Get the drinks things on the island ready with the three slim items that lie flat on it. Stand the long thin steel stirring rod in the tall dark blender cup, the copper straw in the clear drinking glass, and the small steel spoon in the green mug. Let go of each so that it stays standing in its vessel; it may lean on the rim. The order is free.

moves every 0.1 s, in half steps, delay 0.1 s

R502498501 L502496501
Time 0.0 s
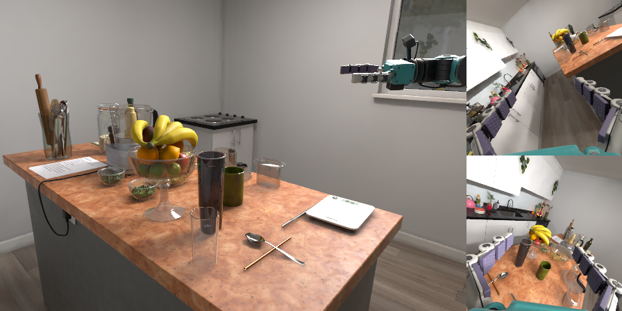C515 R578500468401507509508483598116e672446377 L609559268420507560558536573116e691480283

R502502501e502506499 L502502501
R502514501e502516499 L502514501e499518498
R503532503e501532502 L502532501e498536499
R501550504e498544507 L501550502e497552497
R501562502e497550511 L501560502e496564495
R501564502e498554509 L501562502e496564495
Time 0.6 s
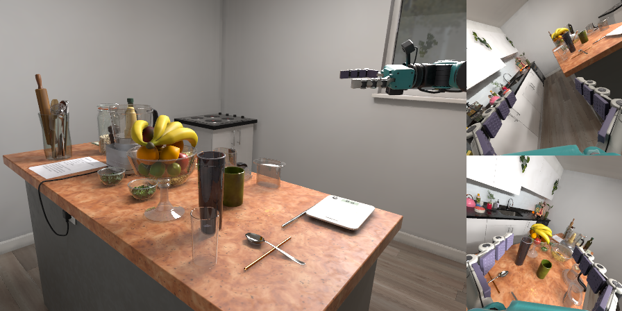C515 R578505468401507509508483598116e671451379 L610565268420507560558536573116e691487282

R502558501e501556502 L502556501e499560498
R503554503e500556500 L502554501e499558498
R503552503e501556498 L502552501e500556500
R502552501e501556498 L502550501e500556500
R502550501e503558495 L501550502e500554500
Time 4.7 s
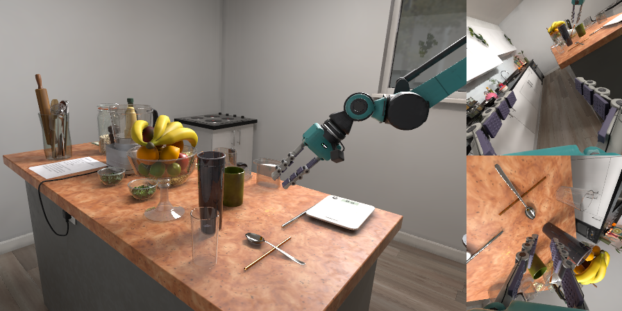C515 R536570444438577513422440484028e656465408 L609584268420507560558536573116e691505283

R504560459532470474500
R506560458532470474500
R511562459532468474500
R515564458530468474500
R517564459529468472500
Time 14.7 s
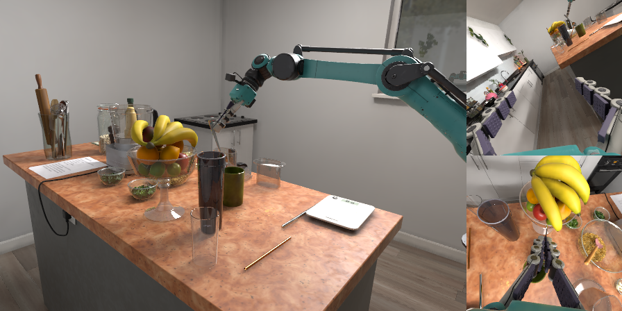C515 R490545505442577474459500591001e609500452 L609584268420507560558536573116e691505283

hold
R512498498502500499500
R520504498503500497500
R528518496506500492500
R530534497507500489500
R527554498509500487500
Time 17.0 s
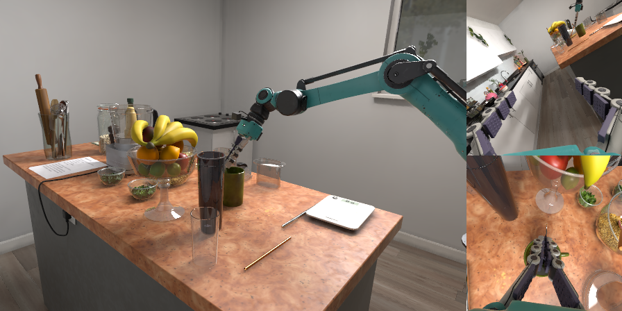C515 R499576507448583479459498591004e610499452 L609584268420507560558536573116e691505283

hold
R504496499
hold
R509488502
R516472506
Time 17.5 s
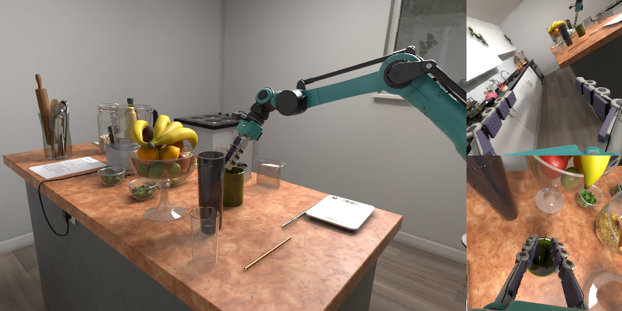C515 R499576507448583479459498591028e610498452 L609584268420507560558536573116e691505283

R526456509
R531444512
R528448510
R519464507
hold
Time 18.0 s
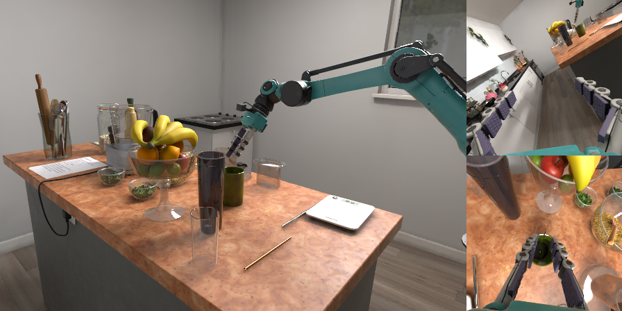C515 R504568509448583479459498591028e613495451 L610584268420507560558536573116e691505283

hold
R504494501
hold
R506496500
R513500494509500502500
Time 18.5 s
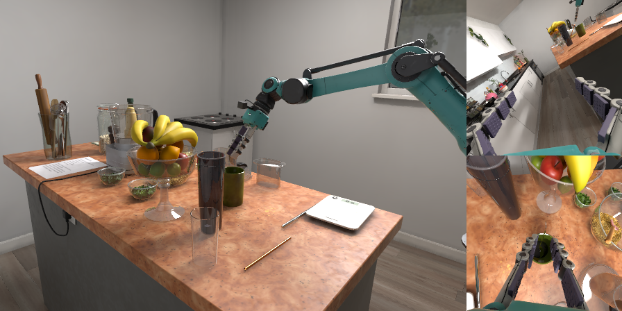C515 R504567509448583479459498591028e614494451 L609584268420507560558536573116e691505283

R523504485518500503500
R539510469531500505500
R558514455541498504500
R571520445548498498500
R580526440550496493500
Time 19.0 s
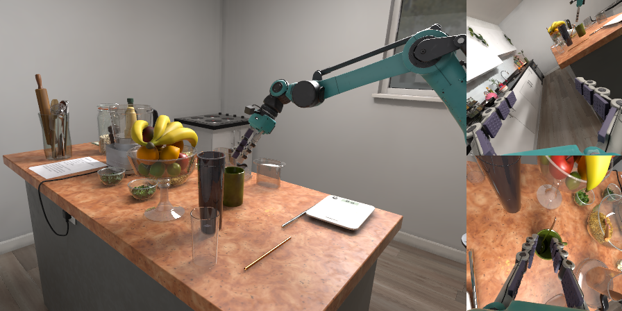C515 R511570503446584496459478589028e622483441 L609584268420507560558536573116e691505283

R585532437548496486500
R589536434546494480500
R588540432541494471500
R589542434537492464500
R582544440532494459500
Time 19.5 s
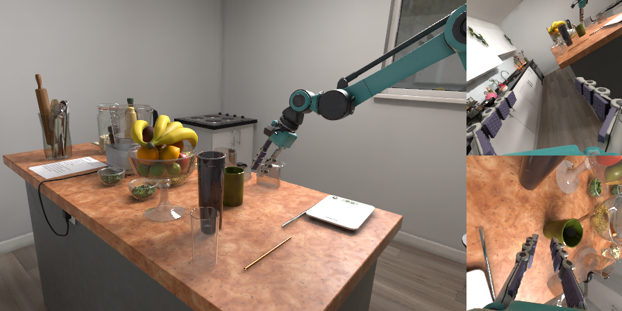C515 R528578490458588521451459577028e631473426 L609584268420507560558536573116e691505283

R577546443526494455500
R569548450519494452500
R564550456514494450500
R556550462512496448500
R548552465509498447500
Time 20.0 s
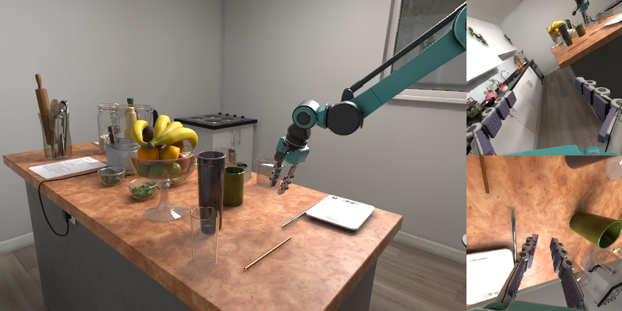C515 R542588480486593533435466568028e628473422 L609584268420507560558536573116e691505283

R541552469505498446500
R536550474503498447500
R532548480500500450500
R526544484499500454500
R519536488499500461500
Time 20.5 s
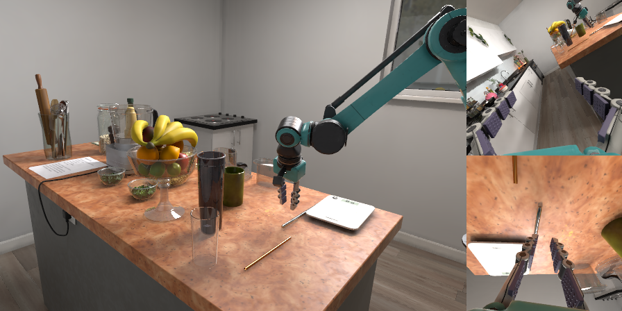C515 R548599475517592536426488567028e614481424 L609584268420507560558536573116e691505283

R514526490497500470500
R509516495498500480500
R506508498498502488500
R504502499
hold
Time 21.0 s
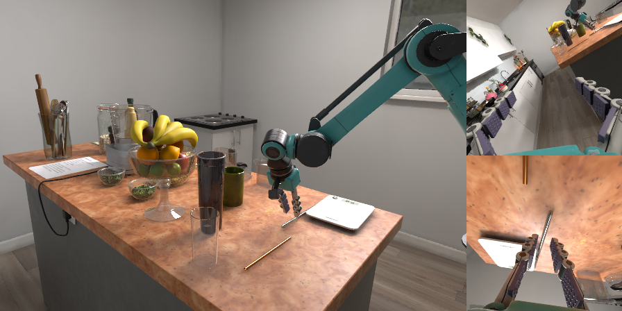C515 R550603473531589535426500567028e607486425 L609584268420507560558536573116e691505283

hold
hold
R505512503
R507528504500498500500
R508536506
R508534506
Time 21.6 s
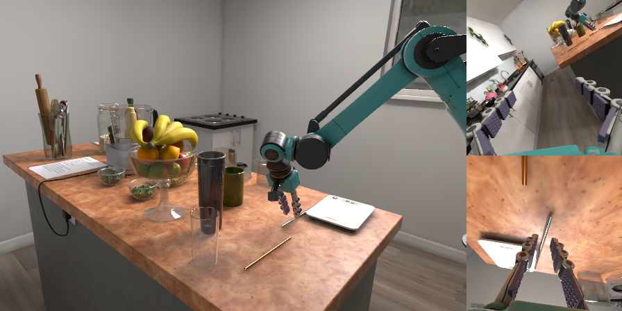C515 R550606474531588535425500567028e605488426 L609584268420507560558536573116e691505283

R508524506
R506514505
R505506503
hold
R502502501500500500490
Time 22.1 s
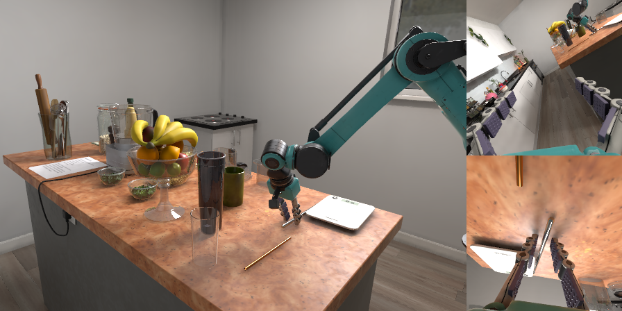C515 R551610474531588535425500566028e604490427 L609584268420507560558536573116e691505283

R502502501500500500490
R502502501500500500490
hold
R502502501500500500491
R502500501500500500491
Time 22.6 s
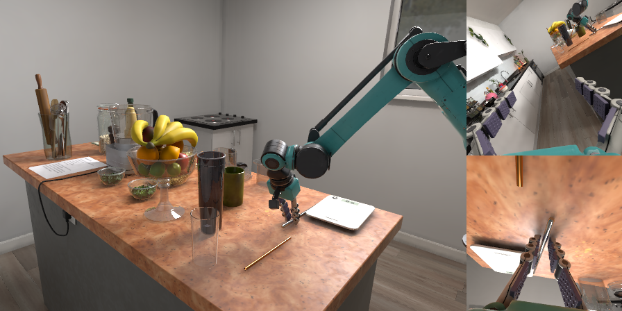C515 R551610474531588535425500566015e604490427 L609584268420507560558536573116e691505283

R502500501500500500495
R502500501500500500495
R502500501500500500495
hold
hold
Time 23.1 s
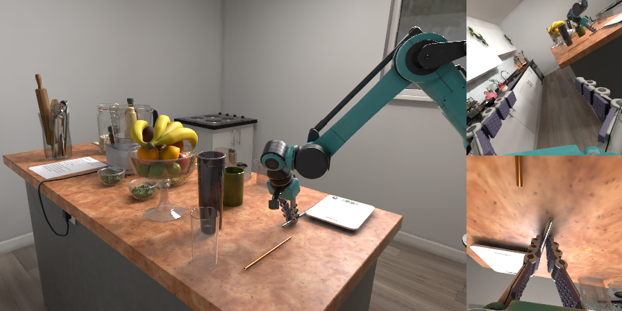C515 R551610474531588535425500566009e603490427 L609584268420507560558536573116e691505283

hold
R502498501500496500500
R501492502499494502500
R501476502493492506500
R501454502487494512500
R502424499477496520500
R503400497470498526500
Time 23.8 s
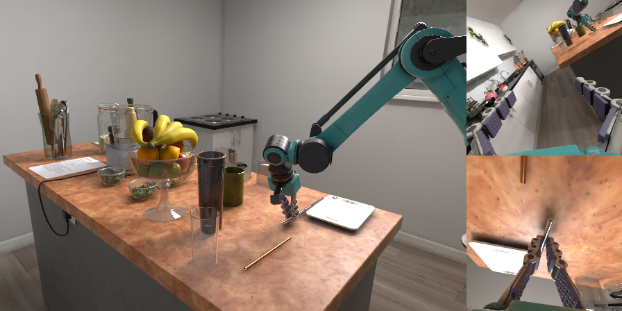C515 R550605475526592531423500563009e609485426 L609584268420507560558536573116e691505283

R501386498465500529500
R501382498461500531500
R501384498462500532500
R501386498462500532500
R499386498466502533500
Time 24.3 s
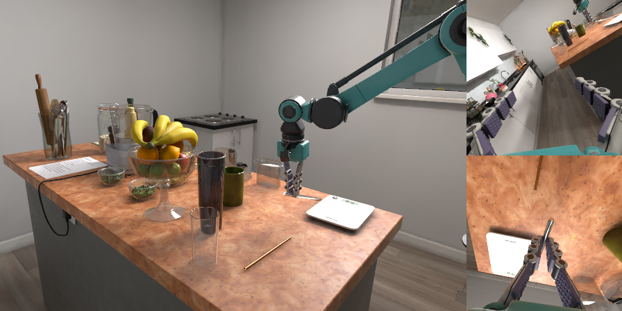C515 R550583474505600506422500563009e628474425 L609584268420507560558536573116e691505283

R497384497472508531500
R491376497482516530500
R482368497492524530500
R471364494500528529500
R460362493502530529500
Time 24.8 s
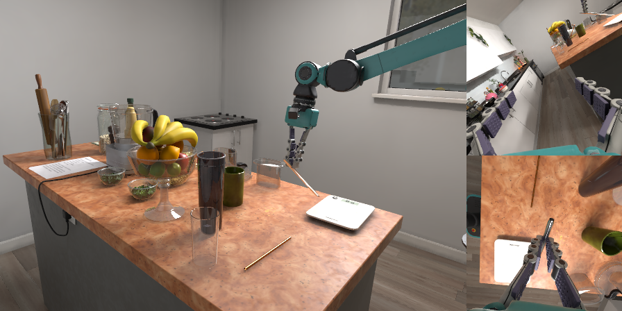C515 R547559473484599495430493571009e642468420 L609584268420507560558536573116e691505283

R450364492500530529500
R439366491498530528500
R431370492496530528500
R424374490495528526500
R419376487494528527500
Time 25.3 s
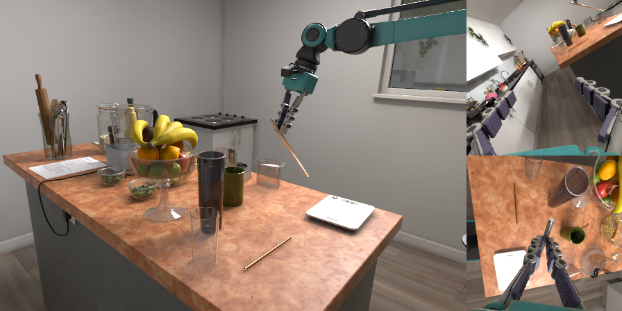C515 R535533472466594499449482584009e647467416 L609584268420507560558536573116e691505283

R414380486494526527500
R410384485492526528500
R406388485490526528500
R401392484488526529500
R397396483486526529500
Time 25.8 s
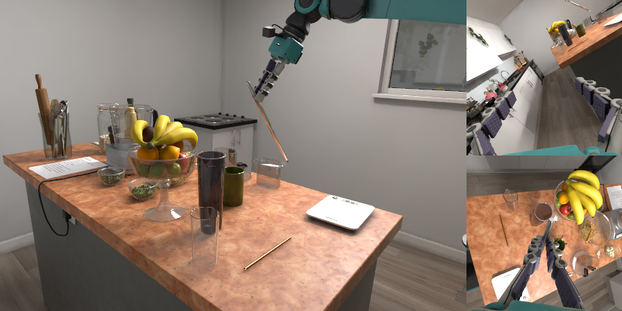C515 R516511469450587501468481593009e641468418 L609584268420507560558536573116e691505283

R392402482484526530500
R388408482483526532500
R384416481481524533500
R382426481479524534500
R390444481476522530500
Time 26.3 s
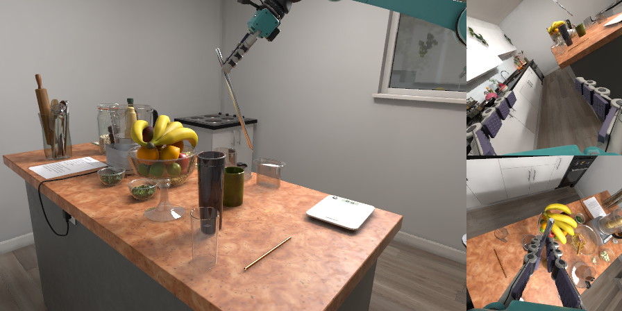C515 R493493466434575501488488599009e628473422 L609584268420507560558536573116e691505283

R405460483477520528500
R427474486480516523500
R447484491485512519500
R469490495
hold
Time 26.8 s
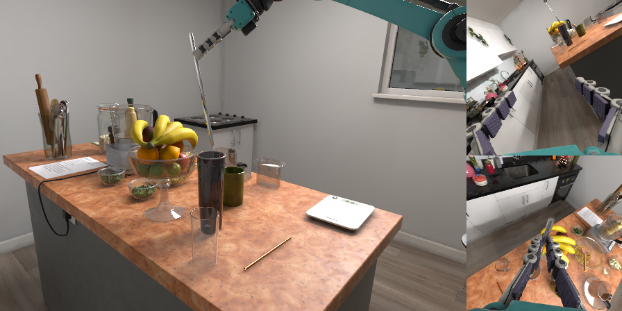C515 R478488463424565500500500600009e620478424 L609584268420507560558536573116e691505283

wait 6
R506494500
hold
hold
R506514500
R508538500499500498500
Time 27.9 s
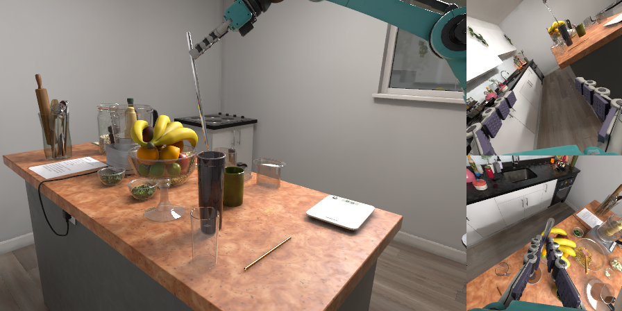C515 R477488463423564500500500600009e620478424 L609584268420507560558536573116e691505283

R512570498500500494500
R515594500500500492500
R516610499500500492500
R517618501
R519620501
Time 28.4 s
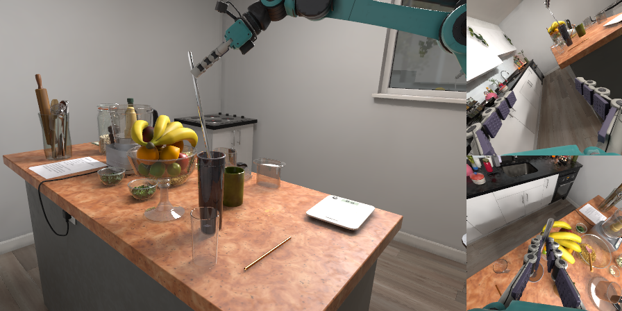C515 R479505463425566500500500600009e625475422 L609584268420507560558536573116e691505283

R519620501
R518620499
R516620499
R516620499
R517616501
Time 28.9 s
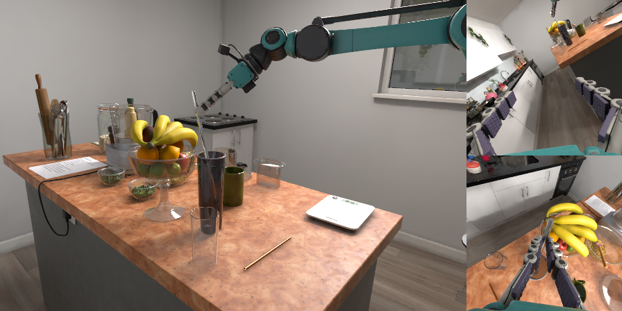C515 R481530463426567500500500600009e626474422 L609584268420507560558536573116e691505283

R515602500
R513582500
R510558499
R510536499
R508518500
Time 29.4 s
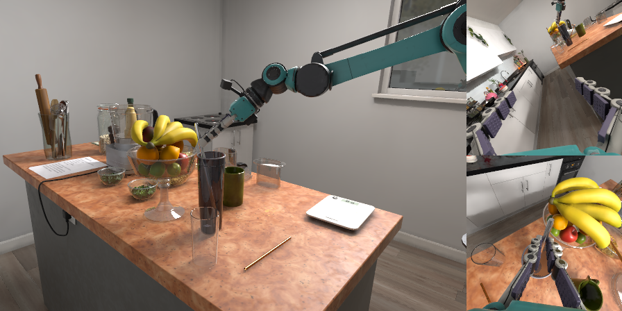C515 R483549463426567500500500600009e624475423 L609584268420507560558536573116e691505283

hold
hold
hold
hold
R502496501500500500518
hold
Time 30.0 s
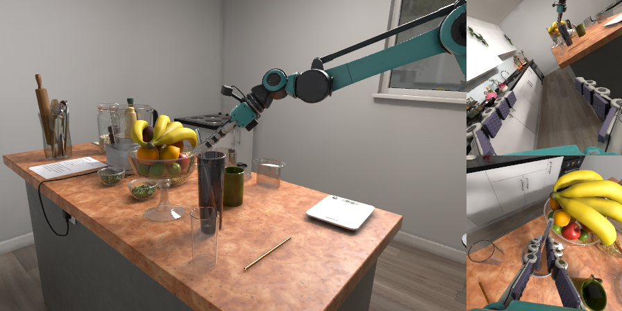C515 R484551463426568500500500600009e623476423 L609584268420507560558536573116e691505283

hold
hold
R510488499
R523474499
R535460500
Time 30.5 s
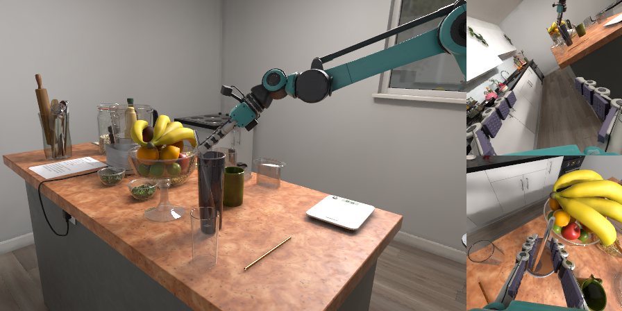C515 R484551463426568500500500600028e624475423 L609584268420507560558536573116e691505283

R544450501
R540454501
R527468500
hold
R506494500
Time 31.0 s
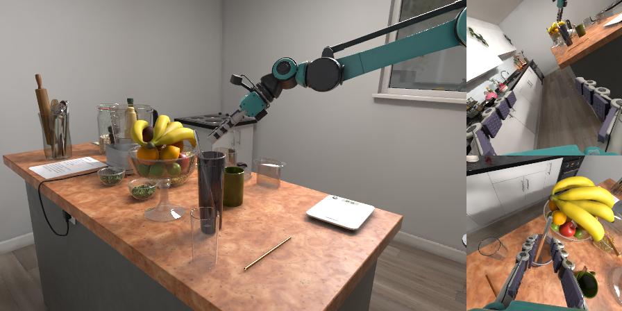C515 R490543463426568500500500600028e631472421 L610584268420507560558536573116e691505283

hold
hold
R521494494503492495500
R540496486505484490500
R568504475508474485500
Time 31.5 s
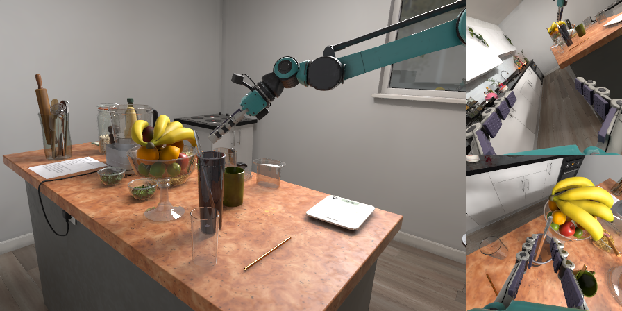C515 R492543463427569499498500600028e632472420 L609584268420507560558536573116e691505283

R591516468511466482500
R606534462511462480500
R609552459510460478500
R609570459508458479500
R604584463509458481500
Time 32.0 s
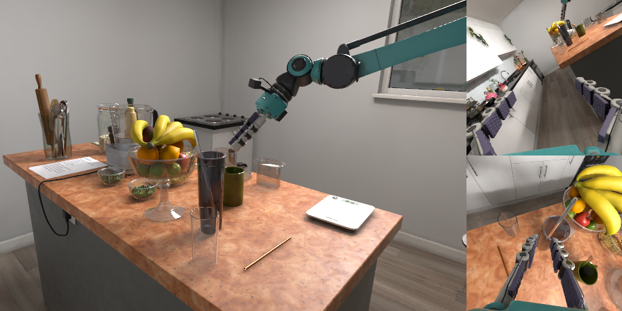C515 R509549456438578488475494597028e640469418 L610584268420507560558536573116e691505283

R600596464507460481500
R594604465506462484500
R586612468504462484500
R579616470502462485500
R570622475500462487500
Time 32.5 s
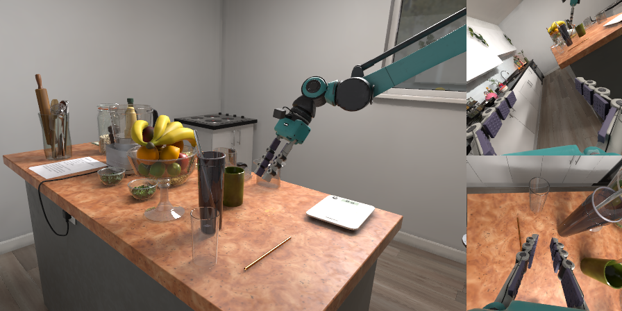C515 R528570449451584477449494586028e639469419 L609584268420507560558536573116e691505283

R560626478500464487500
R551622483501466489500
R542614485499470490500
R533594490500476492500
R523572493498482494500
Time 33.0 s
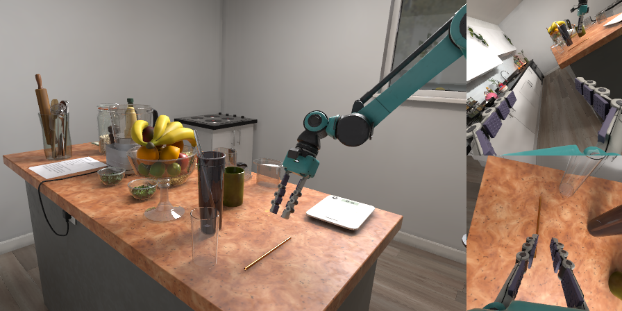C515 R538595444464587467431498572028e626476428 L609584268420507560558536573116e691505283

R515546495499488496500
R510526497499492498500
hold
hold
hold
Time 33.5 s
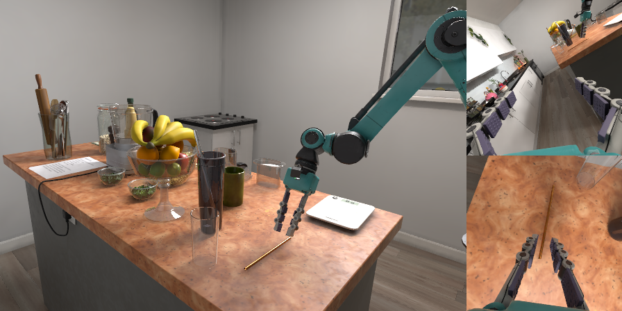C515 R540603444468588464425500567028e621479431 L609584268420507560558536573116e691505283

hold
R499512498
R496526495501500498500
R494536493
R494534493
R498524494
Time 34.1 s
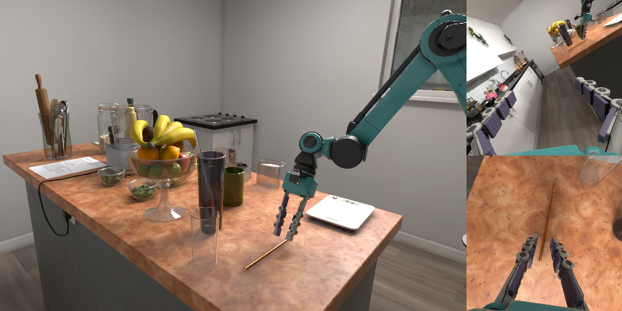C515 R539608443469588465425500566028e617482432 L609584268420507560558536573116e691505283

R501514498
hold
R502502499
R502502499500500500500
R502502499500500500490
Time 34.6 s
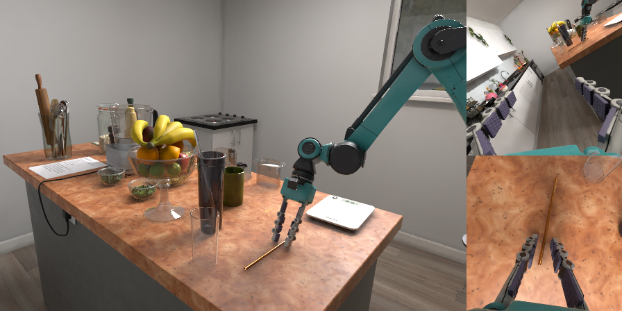C515 R539610442469588465425500567028e616483433 L609584268420507560558536573116e691505283

R502502499500500500490
R502502499500500500490
R502500499500500500483
hold
hold
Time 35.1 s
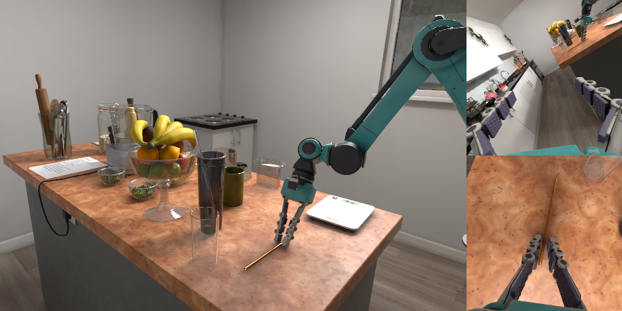C515 R539610442469588465425500567006e616483433 L609584268420507560558536573116e691505283

hold
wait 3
R500484500
R496466499502498501500
R489438497510494505500
R481416493517490509500
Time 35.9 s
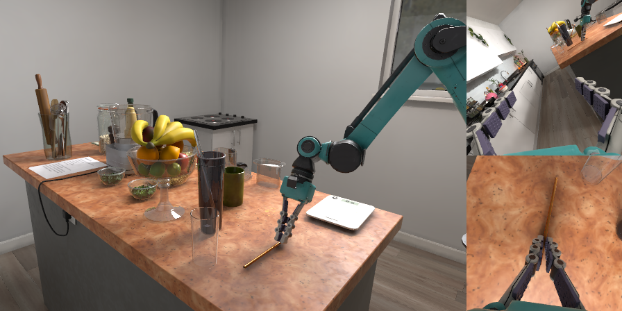C515 R538607442469589466425499566005e618481431 L609584268420507560558536573116e691505283

R470400490527484515500
R461392489534480517500
R452390487537478518500
R450392488539476518500
R448396488540476515500
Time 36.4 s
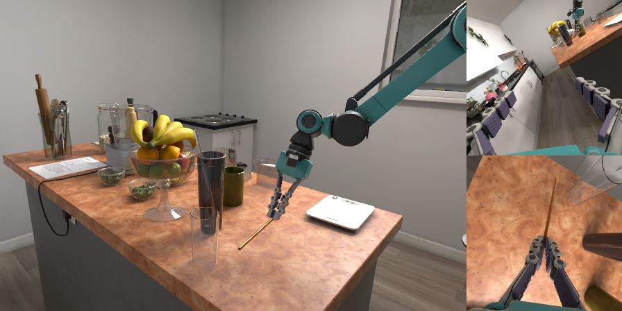C515 R530587440464591481418478553005e631472419 L609584268420507560558536573116e691505283

R448400486541476513500
R448402486541474513500
R447404485543474510500
R448406486542474508500
R446408487543474506500
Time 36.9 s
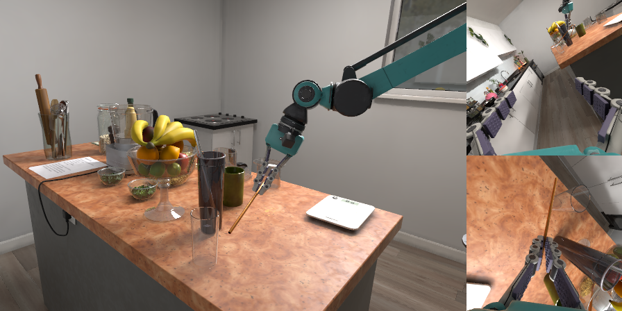C515 R519568438460591501412461529005e638469413 L609584268420507560558536573116e691505283

R446410487543474504500
R445414485542474500500
R445418485541474498500
R445422485543474496500
R446428487542474494500
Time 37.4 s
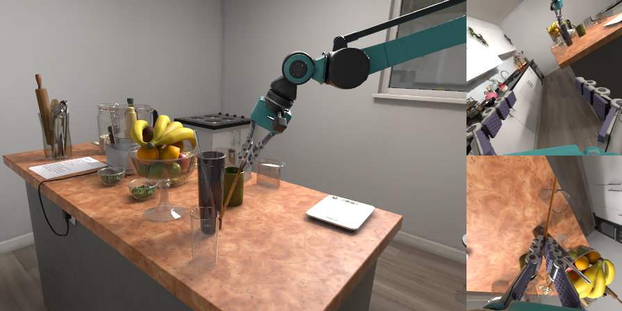C515 R507551435459589520409458500005e636469410 L609584268420507560558536573116e691505283

R446432487542474494500
R445438485541474490500
R445446485542474487500
R445454485542476485500
R445462485541476483500
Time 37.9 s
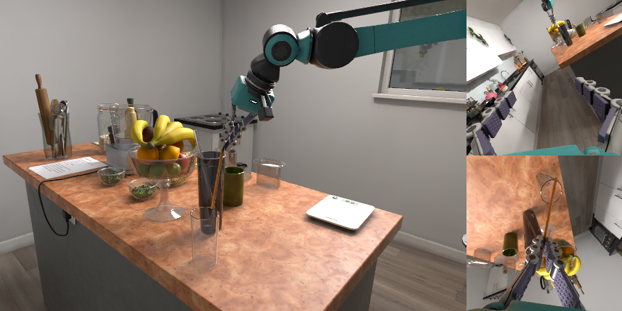C515 R496540432461584537409469473005e627472407 L609584268420507560558536573116e691505283

R445470485540478482500
R445480485538478480500
R450490488536480481500
R457498490530482483500
R468504491525486484500
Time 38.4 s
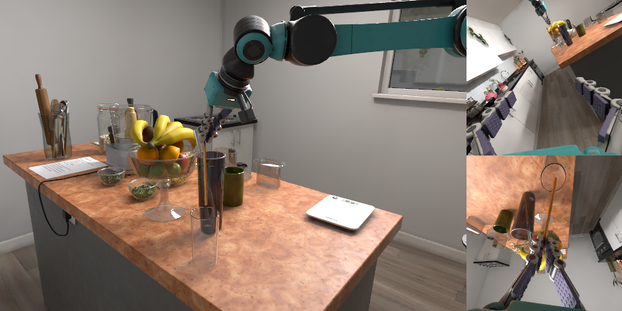C515 R484537429465578553412491454005e614479403 L609584268420507560558536573116e691505283

R477506492519490488500
hold
hold
hold
hold
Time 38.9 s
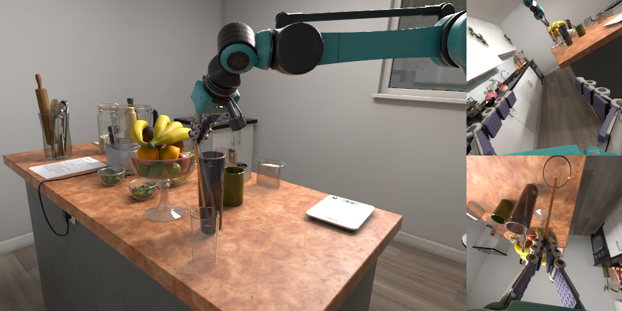C515 R481538428467575558413500450005e609482402 L609584268420507560558536573116e691505283

R506512498
R505530496
R508556491
R511576488499500498500
R512590486
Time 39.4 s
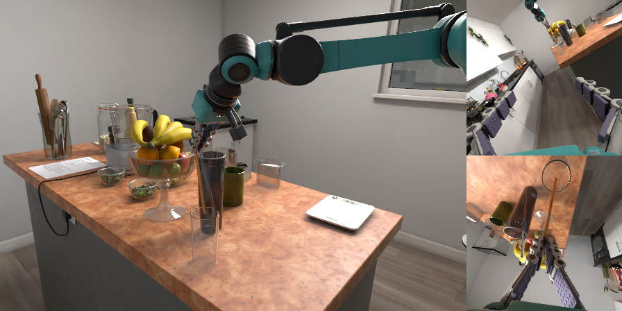C515 R482546427467574558414500450005e609483401 L609584268420507560558536573116e691505283

R512596486
R512598486
R514596485
R513582488
R511566488
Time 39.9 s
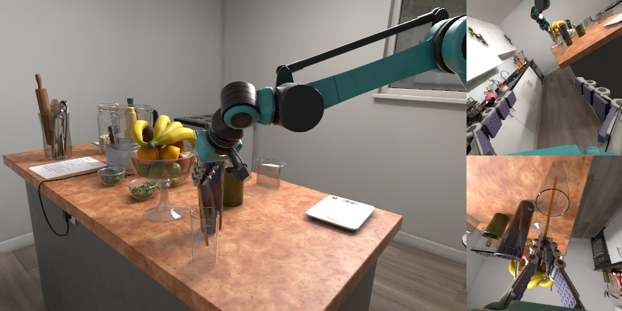C515 R484566425467575558414501450005e605486400 L609584268420507560558536573116e691505283

R508546493
R507530494
R506516498
hold
hold
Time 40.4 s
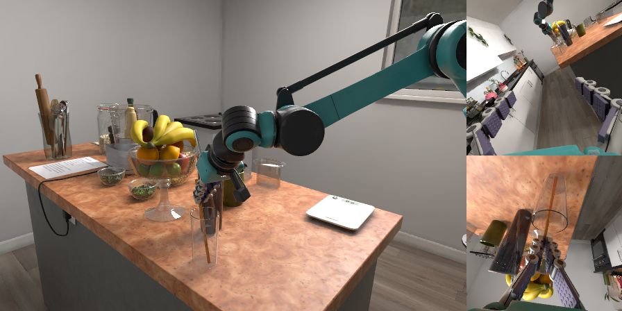C515 R484573423467575557414501450005e603488399 L609584268420507560558536573116e691505283

hold
hold
R504496499500500500522
hold
hold
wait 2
